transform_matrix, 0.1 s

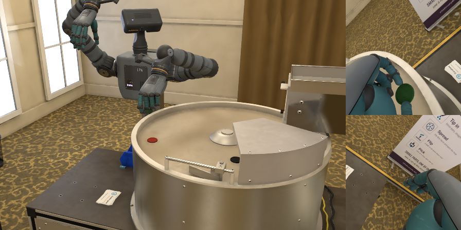R 381 -74 1378, 0 0 -100, 100 0 0, 96, tips 15 -12 123, 21 106 124, 4 106 125, -13 107 122, -28 104 102. L 540 242 1178, 0 -1 -100, -99 12 0, 18, tips 17 -24 107, 17 -68 108, 6 -45 65, -10 -42 58, -21 -41 52. Camera 1571 684 1611, -88 -30 -37, -32 95 0
right matrix: 0.001 1.000 -0.002 0.381 1.000 -0.001 0.000 -0.074 0.000 -0.002 -1.000 1.378; gripper: 0.096; thumb: 0.015 -0.012 0.123; index: 0.021 0.106 0.124; middle: 0.004 0.106 0.125; ring: -0.013 0.107 0.122; little: -0.028 0.104 0.102
left matrix: -0.120 -0.993 -0.001 0.540 -0.993 0.120 -0.009 0.242 0.009 0.000 -1.000 1.178; gripper: 0.018; thumb: 0.017 -0.024 0.107; index: 0.017 -0.068 0.108; middle: 0.006 -0.045 0.065; ring: -0.010 -0.042 0.058; little: -0.021 -0.041 0.052

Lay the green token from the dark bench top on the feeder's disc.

right matrix: 0.001 1.000 -0.001 0.381 1.000 -0.001 0.000 -0.074 0.000 -0.001 -1.000 1.378
left matrix: -0.240 -0.971 -0.002 0.540 -0.971 0.240 0.003 0.276 -0.002 0.002 -1.000 1.150; gripper: 0.002; thumb: 0.017 -0.027 0.105; index: 0.018 -0.064 0.106; middle: 0.006 -0.044 0.065; little: -0.020 -0.040 0.053
